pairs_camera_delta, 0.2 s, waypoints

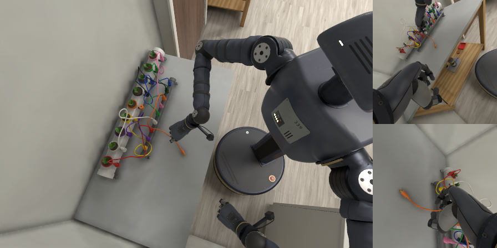R -40 53 1028, -14 7 99, -79 60 -16, 11, tips 17 28 106, 18 66 108, 6 44 74, -10 40 66, -22 39 59. L 180 374 886, 5 33 94, 67 69 -27, 11, tips 17 -28 107, 18 -65 108, 6 -43 74, -10 -40 66, -21 -39 60. Base. Camera 1106, -5 -33 -94

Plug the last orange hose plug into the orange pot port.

R: position x=+12 y=+76 z=+5 rotation rx=-12.3 ry=+10.4 rz=+5.9 grip=+1 thumb thumb_x=+0 thumb_y=+0 thumb_z=+0 index index_x=+0 index_y=+0 index_z=+0 middle middle_x=+0 middle_y=+0 middle_z=+0 ring ring_x=+0 ring_y=+0 ring_z=+0 little little_x=+1 little_y=+0 little_z=+0 | L: position x=+0 y=+1 z=+0 grip=+1 thumb thumb_x=+0 thumb_y=+0 thumb_z=+0 index index_x=+0 index_y=+0 index_z=+0 middle middle_x=+0 middle_y=+0 middle_z=-1 ring ring_x=+0 ring_y=+0 ring_z=+0 little little_x=+1 little_y=+0 little_z=-1 | base forward=+0 left=+0 turn_left=+0.1
